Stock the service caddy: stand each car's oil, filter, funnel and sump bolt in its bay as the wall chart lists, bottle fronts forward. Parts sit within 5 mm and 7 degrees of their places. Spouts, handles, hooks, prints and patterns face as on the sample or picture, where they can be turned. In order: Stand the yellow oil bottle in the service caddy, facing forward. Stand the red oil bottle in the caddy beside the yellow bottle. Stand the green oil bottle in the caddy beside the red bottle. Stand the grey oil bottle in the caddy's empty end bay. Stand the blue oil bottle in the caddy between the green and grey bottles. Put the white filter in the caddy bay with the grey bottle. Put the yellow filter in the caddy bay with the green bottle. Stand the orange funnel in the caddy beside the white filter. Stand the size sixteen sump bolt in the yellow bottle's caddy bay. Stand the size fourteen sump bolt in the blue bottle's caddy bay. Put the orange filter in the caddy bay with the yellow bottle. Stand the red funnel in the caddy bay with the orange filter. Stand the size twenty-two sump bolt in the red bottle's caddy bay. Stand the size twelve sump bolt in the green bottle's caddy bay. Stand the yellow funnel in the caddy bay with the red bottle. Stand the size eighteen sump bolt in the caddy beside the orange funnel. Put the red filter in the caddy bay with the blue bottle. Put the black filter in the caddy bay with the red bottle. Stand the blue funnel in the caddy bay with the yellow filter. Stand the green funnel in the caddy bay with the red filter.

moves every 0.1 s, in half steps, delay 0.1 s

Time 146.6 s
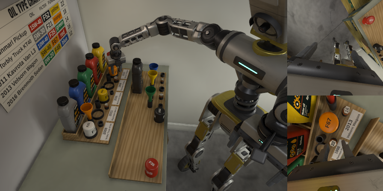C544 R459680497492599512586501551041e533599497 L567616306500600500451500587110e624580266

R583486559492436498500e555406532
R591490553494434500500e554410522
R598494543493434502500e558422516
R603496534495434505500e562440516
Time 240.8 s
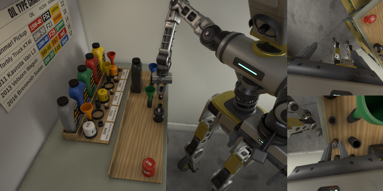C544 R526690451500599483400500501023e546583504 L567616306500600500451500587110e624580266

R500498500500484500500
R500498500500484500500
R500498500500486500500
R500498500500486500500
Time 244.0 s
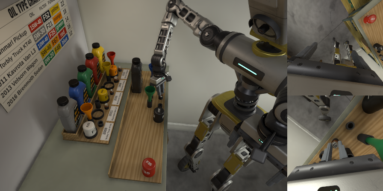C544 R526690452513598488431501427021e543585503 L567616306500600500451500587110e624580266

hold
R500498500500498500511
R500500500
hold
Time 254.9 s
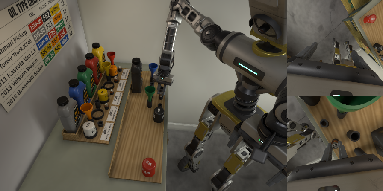C544 R525690451493599484408500539020e547583505 L567616306500600500451500587110e624580266

R500500500500486500500
R500498500500480500500
R500496500500476500500
R500494500500488500500
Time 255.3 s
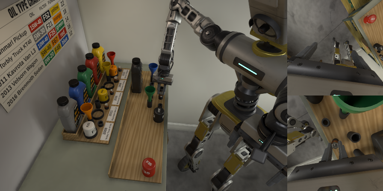C544 R525690451495599484405500531021e547582504 L567616306500600500451500587110e624580266

R498494499500512500500
R498494499500532500500e511502505
R498494499499540502500
hold
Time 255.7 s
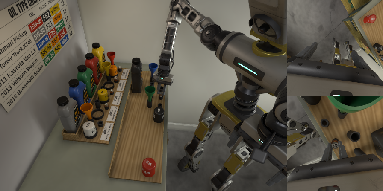C544 R525690451493599485410500543021e548583505 L567616306500600500451500587110e624580266

R500494500500496500500
R500494500500472500500
R500494500500464500500
hold
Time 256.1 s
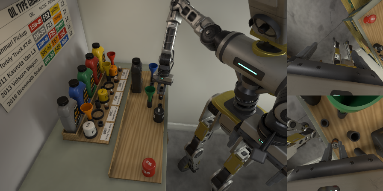C544 R525690451495599484406500535021e548583505 L567616306500600500451500587110e624580266

R500494500499504502500
R500494500499526502500
R498494499500538500500
hold
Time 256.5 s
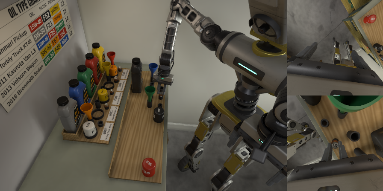C544 R525690451493599484408500540021e548583505 L567616306500600500451500587110e624580266

R500494500500494500500
R500494500500472500500
R500494500499462502500
R500494500499476502500
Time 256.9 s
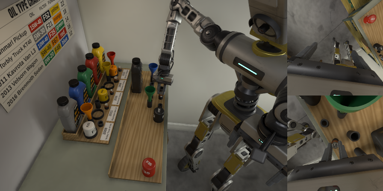C544 R525690451495599484406501535021e548582505 L567616306500600500451500587110e624580266

R500494500500504500500
R500494500500526500500
R500494500500536500500
R500494500500522500500
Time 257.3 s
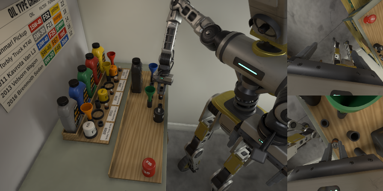C544 R525690451493599484409500541021e548582505 L567616306500600500451500587110e624580266

R500494500500494500500
R500494500499474502500
R500494500499462502500
hold
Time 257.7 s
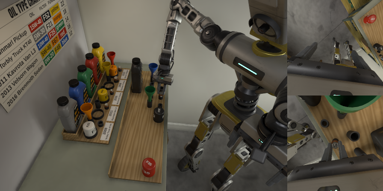C544 R525690451495598483405501532021e547582505 L567616306500600500451500587110e624580266

R500494500502504501500
R500494500502528501500
R500494500500536500500
hold
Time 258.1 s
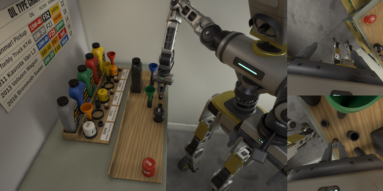C544 R525690451493599485409500541021e548582505 L567616306500600500451500587110e624580266

R500494500500494500500
R500494500499474502500
R500494500499462502500
hold
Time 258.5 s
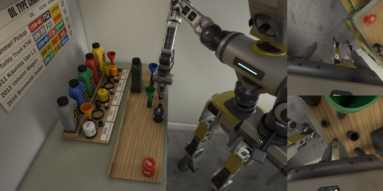C544 R525690451494598484406500535021e548582505 L567616306500600500451500587110e624580266

R500496500500506500500
R500496500500528500500e511502505
R500496500500536500500
R500496500500522500500
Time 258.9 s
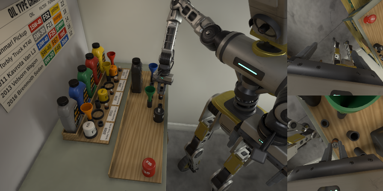C544 R525689451493598484410500544021e548582505 L567616306500600500451500587110e624580266

R500496500500494500500
R500496500500472500500
R500496500499462502500
hold
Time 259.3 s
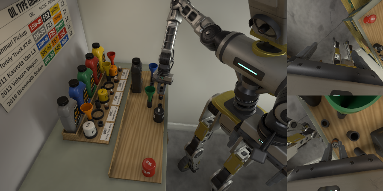C544 R525689451495598483406501535021e548582505 L567616306500600500451500587110e624580266

R500496500502506501500
R500496500502528501500
R500496500500536500500
R500496500498526499500
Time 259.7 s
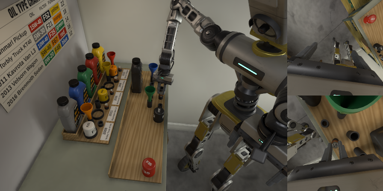C544 R525689451493599485409500541021e548582505 L567616306500600500451500587110e624580266

R499496502500506500500
R500496500500492500500
R500494500500484500500
R500494500500484500500
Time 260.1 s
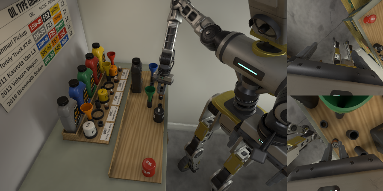C544 R525689451493598484409500541020e548582505 L567616306500600500451500587110e624580266

hold
hold
hold
R500498500
hold
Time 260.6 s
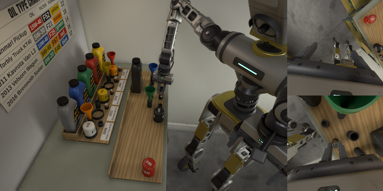C544 R525689451494599484407500538020e548582505 L567616306500600500451500587110e624580266

R500500500
hold
hold
R500500500500500500511
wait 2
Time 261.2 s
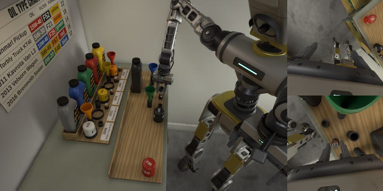C544 R525689451494598484407500538031e548582505 L567616306500600500451500587110e624580266

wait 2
R500504500500502500500
R499508502500504500500
R499508502500504500500
R500506500500504500500
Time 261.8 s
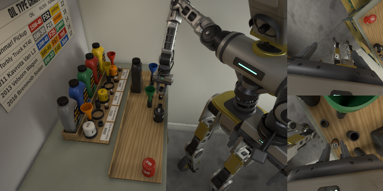C544 R525690452493599484408500539031e548582505 L567616306500600500451500587110e624580266

hold
hold
hold
R500500500500500500469
hold
